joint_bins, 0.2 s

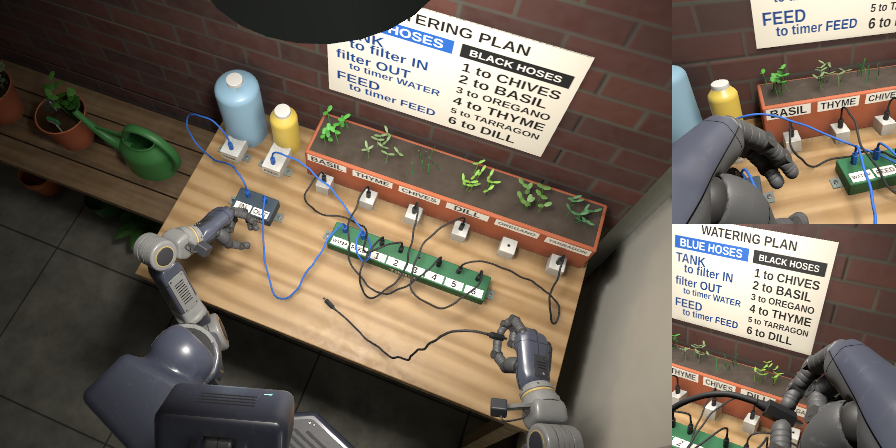R joints 45 61 -22 100 81 -88 13, 509 -190 1215, 17 62 -76, 85 30 44, 1, tips 18 34 106, 19 56 108, 6 45 63, -10 43 56, -22 42 51. L joints 60 30 5 123 58 -113 13, 374 376 1072, 37 -46 -81, -89 -42 -18, 28, tips 15 -25 124, 24 -68 125, 6 -68 125, -9 -40 66, -21 -39 59. Torso joints 586. Base. Camera 90 -176 2372, 31 29 -91, 66 -75 -2

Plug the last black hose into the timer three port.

128 128 128 128 128 128 128 0 128 128 128 128 128 128 128 128 128 128 128 128 128 128 128 128 128 128 128 128 128 128 75 128 128 128 128 128 128 128 128 128 128 128 128 128 128 128 128 128 128 128
